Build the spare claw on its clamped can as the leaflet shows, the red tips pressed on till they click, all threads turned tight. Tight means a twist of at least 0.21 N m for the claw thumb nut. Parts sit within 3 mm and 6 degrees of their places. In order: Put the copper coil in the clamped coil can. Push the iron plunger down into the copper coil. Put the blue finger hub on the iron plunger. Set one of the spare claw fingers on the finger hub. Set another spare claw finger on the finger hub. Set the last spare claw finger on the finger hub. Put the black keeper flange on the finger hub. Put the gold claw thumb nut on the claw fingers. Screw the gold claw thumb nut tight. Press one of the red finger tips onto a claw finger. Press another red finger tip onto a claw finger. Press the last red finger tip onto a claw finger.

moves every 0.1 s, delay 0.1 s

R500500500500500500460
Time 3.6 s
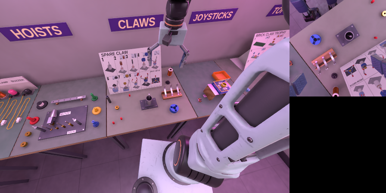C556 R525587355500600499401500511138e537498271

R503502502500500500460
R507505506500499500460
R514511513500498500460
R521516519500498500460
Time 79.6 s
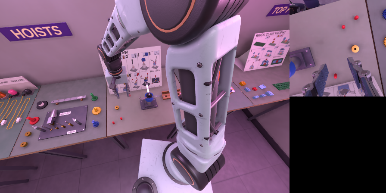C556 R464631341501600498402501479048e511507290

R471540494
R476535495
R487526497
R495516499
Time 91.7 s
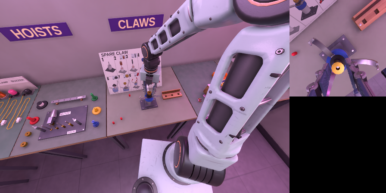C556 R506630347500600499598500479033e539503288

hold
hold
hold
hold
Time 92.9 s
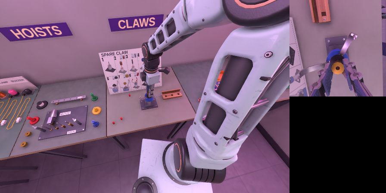C556 R507630347500600499524500403026e534502287

R499500500500558500500
R499500500500557500500
R500500500500557500500
R500500501500558500500
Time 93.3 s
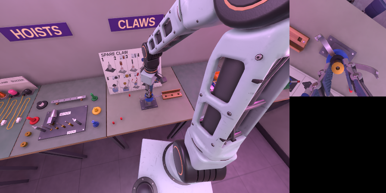C556 R507630346500600500441500419026e531502286

R500500501500558500500
R500500501500558500500
R500500501500558500500
R500500501500558500500
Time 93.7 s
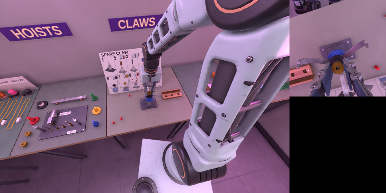C556 R507630346500600499400500493026e529502285

R500500501500558500500
R500500501500558500500
R500500501500558500500
R500500501500558500500
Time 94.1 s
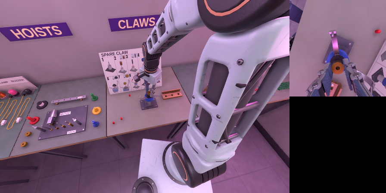C556 R507630347500600499431501572026e526502285

R500500500500558500500
R500500500500558500500
R500500500500557500500
R500500500500558500500
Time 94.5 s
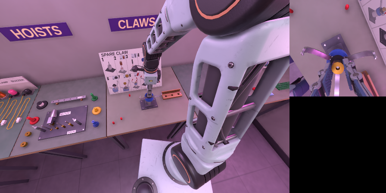C556 R506630346500600499512501599026e524502284

R500500500500553500500
R500500500500533500500
R500500500500512500500
hold
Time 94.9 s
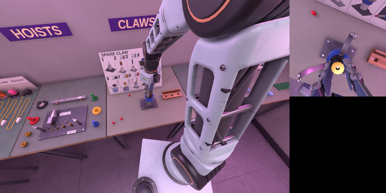C556 R507631347500600499567500574026e522502283

hold
R500500500500500500510
hold
hold
hold
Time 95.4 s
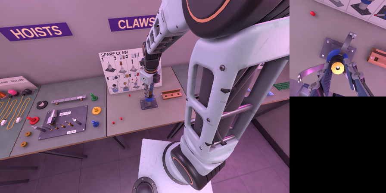C556 R507631347500600499568500574035e522502283

R500500500500496500500
R500500500500476500500
R500500500500454500500
R500500500500444500500
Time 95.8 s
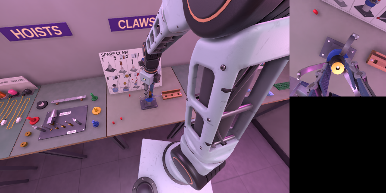C556 R506631347500600499556500583036e522502283

R500500500500442500500
R500500500500442500500
R500500500500443500500
R500500500500442500500
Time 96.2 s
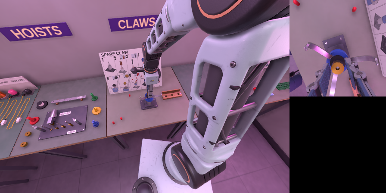C556 R506631347500600500474500596036e525502284

R500500500500442500500
R500500500500443500500
R500500500500442500500
R500500500500442500500
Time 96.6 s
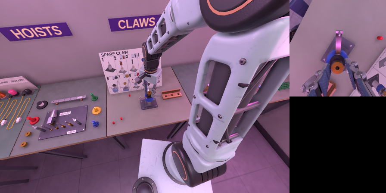C556 R506631347500600500414500551036e527502285

R500500500500443500500
R500500500500442500500
R500500500500442500500
R500500500500443500500
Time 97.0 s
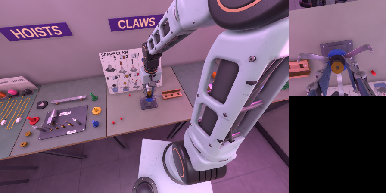C556 R506630347500600500410500457036e530502285

R501500500500443500500
R501500500500443500500
R500500500500443500500
R500500500500442500500e503500501
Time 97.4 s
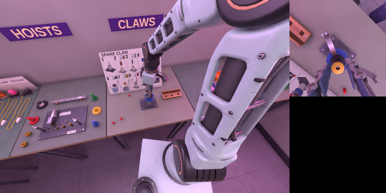C556 R507630347500600499474499403036e533502286

R500500500500442500500
R500500500500443500500
R500500500500443500500
R500500500500443500500
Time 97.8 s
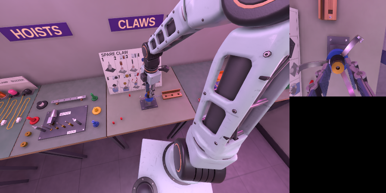C556 R507630347500600499549499413036e535502287

R500500500501446500500
R500500500500466500500
R500500500500488500480
hold
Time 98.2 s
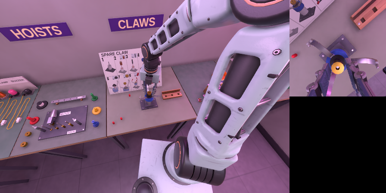C556 R507630347500600499597500475036e538503288

hold
hold
hold
hold
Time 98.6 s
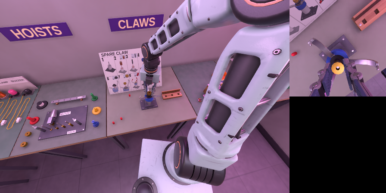C556 R507630347500600499598500479026e538503288

hold
hold
R500500500500525500500
R500500500500549500500
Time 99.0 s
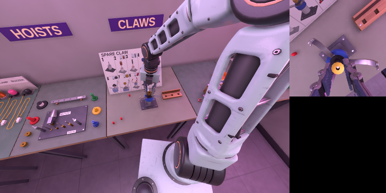C556 R507630347500600499597500475026e538503288

R500500500500557500500
R500500500500557500500
R500500500500558500500
R499500500500558500500
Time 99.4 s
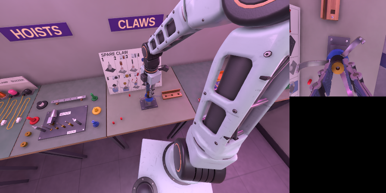C556 R507630347500600499544499410026e535502287

R499500500500557500500
R499500500500557500500
R499500500500558500500
R499500500500558500500
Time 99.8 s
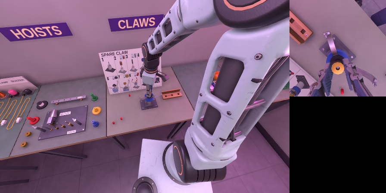C556 R507631346500600499460499408026e531502286

R499500501500558500500
R500500501500557500500
R500500501500558500500
R500500501501558500500
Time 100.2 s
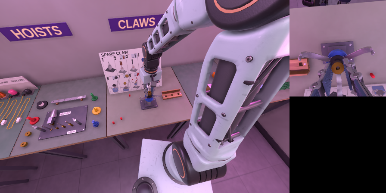C556 R507631346500600499404500472026e529502285

R500500501501558500500
R500500501500558500500
R500500501500558500500
R500500501500558500500
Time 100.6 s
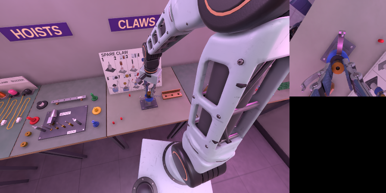C556 R507631346500600499417500556026e526502285

R500500501500558500500
R500500501500558500500
R500500501500558500500
R500500500500558500500
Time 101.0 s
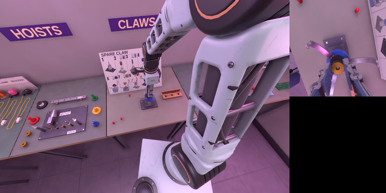C556 R506631347500600499490501599026e524502284

R500500500500557500500
R500500500500553500500
R500500500500533500500
R500500500500513500500
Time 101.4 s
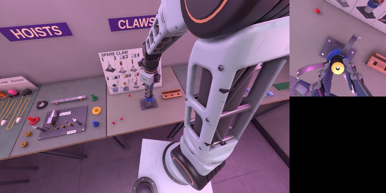C556 R506631347500600499559500581026e521502283

hold
hold
R500500500500499500510
hold
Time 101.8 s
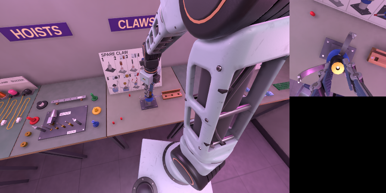C556 R506631347500600499568500573026e521502283

hold
hold
R500500500500496500500
R500500500500476500500
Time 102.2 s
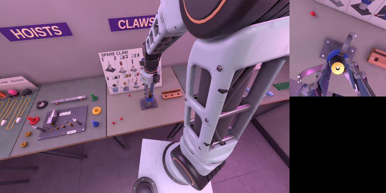C556 R506631347500600499567500574036e521502283

R500500500500454500500
R501500500500445500500
R500500500500443500500
R500500500500442500500
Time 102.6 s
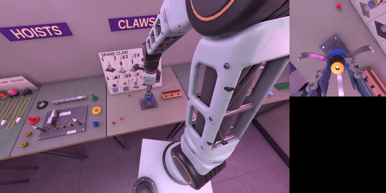C556 R507631347500600500506500600036e523502283

R500500500500442500500
R500500500500442500500
R500500500500442500500
R500500500500443500500
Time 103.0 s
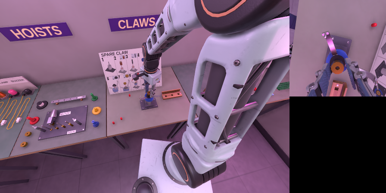C556 R506631347500600500435500576036e525502284

R500500500500443500500
R500500500500442500500
R500500500500442500500
R500500500500442500500
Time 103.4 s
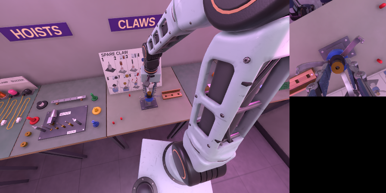C556 R506631347500600500401500488036e528502285

R500500500500443500500
R500500500500442500500
R500500500500443500500
R500500500500443500500
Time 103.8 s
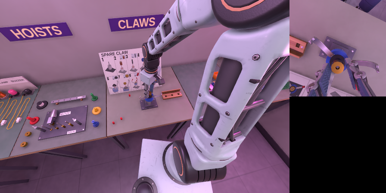C556 R506631347500600500437499423036e531502286

R500500500500443500500
R500500500500443500500
R500501500500443500500
R501501500500442500500
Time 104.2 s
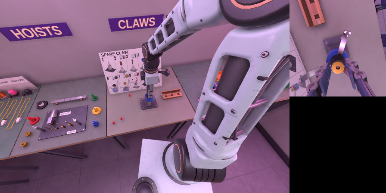C556 R506631347500600499518499402036e534502287

R500500500500443500500
R500499500500443500500
R500500500500446500500
R500500500500466500500
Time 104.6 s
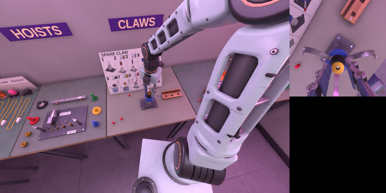C556 R506631347500600499587499451036e537503289

R500500500500488500480
hold
hold
hold
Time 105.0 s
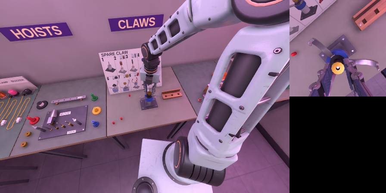C556 R507631347500600499598500479028e539503289

hold
hold
hold
hold
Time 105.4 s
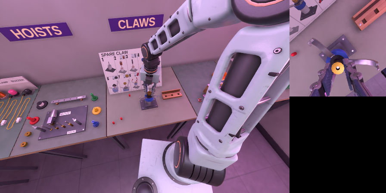C556 R507631347500600499598500479026e539503289

R500500500500524500500
R500501500500549500500
R500501500501557500500
R500500500501557500500
